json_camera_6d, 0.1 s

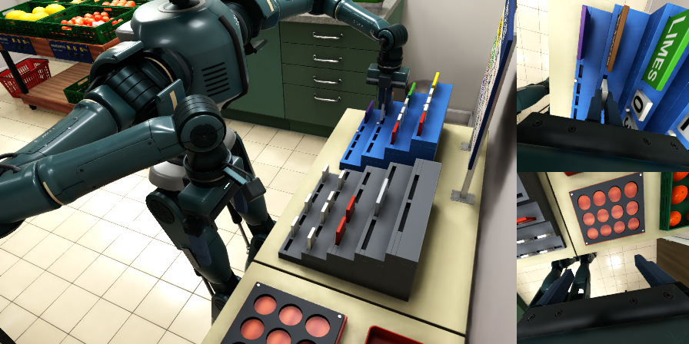R -57 97 642, 10 77 63, -45 60 -66, 110. L 384 -204 1184, 9 78 62, 89 22 -41, 7. Base. Camera 756, -10 -77 -63
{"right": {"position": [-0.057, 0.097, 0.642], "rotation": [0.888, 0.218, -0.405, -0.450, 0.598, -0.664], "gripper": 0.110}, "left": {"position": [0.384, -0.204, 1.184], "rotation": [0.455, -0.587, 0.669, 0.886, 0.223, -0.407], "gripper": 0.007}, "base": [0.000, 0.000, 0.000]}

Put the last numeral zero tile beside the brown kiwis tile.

{"right": {"position": [-0.058, 0.097, 0.642], "rotation": [0.888, 0.218, -0.405, -0.450, 0.598, -0.664], "gripper": 0.110}, "left": {"position": [0.386, -0.202, 1.188], "rotation": [0.454, -0.589, 0.668, 0.886, 0.220, -0.408], "gripper": 0.000}, "base": [0.000, 0.000, 0.000]}
